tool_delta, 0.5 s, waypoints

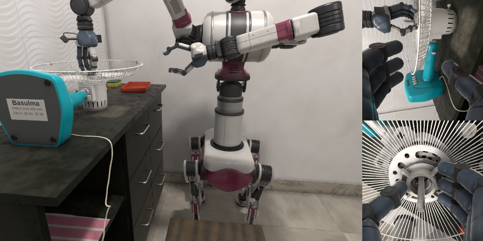R -373 121 987, 0 100 0, -65 0 76, 37, tips 0 -28 145, 23 27 146, 0 26 146, -23 27 147. L -42 88 952, -97 22 11, 22 98 -3, 49, tips 0 34 145, 23 -33 147, 0 -32 146, -23 -33 147. Camera 1156, 0 33 94, 100 0 0

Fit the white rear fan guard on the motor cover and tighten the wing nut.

R500500503500500500485t500508498i500494498m500496500r500495499 L500500500500500500501t500500500i500499500m500500499r500500500
